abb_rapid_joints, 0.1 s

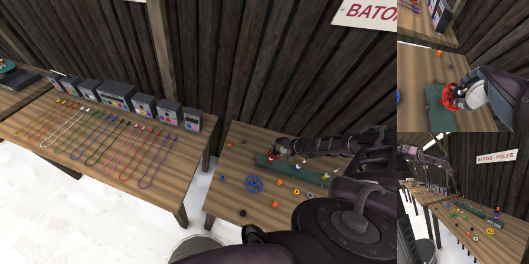R joints 58 74 -120 66 -135 -13 -127, 380 -514 136, 1 1 -100, 100 0 1, 20, tips 12 22 104, 20 55 105, 4 54 105, -8 34 49, -18 33 44. Torso joints 941. Base. Camera 122 -29 806, 58 -20 -79, -33 -95 0
MoveAbsJ [57.5,74.3,-120.2,66.4,-134.7,-12.7,-126.7], vmax, fine, tool0;
g_MoveTo 20.4;
Set_thumb [11.8,21.7,104.3];
Set_index [20.4,55.4,105.0];
Set_middle [4.4,53.9,104.6];
Set_ring [-8.3,33.7,48.6];
Set_little [-18.1,33.3,43.9];
Set_torso [941.3];
Set_base [0.0,0.0,0.0];

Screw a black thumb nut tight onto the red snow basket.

MoveAbsJ [39.6,76.1,-94.4,70.4,-119.4,-1.9,-142.5], vmax, fine, tool0;
g_MoveTo 5.4;
Set_thumb [15.5,49.0,93.8];
Set_index [18.2,41.7,100.6];
Set_middle [4.2,41.5,99.3];
Set_ring [-8.4,34.1,48.3];
Set_little [-17.8,33.3,43.7];
Set_base [-0.1,0.0,0.0];
